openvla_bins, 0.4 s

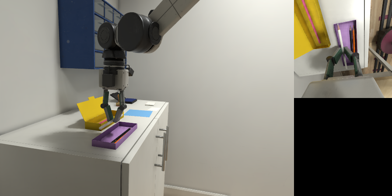R -106 65 595, -4 98 17, 96 8 -25, 8. Camera 219, 4 -99 -17

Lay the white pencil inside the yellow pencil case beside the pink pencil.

108 117 180 138 130 132 17
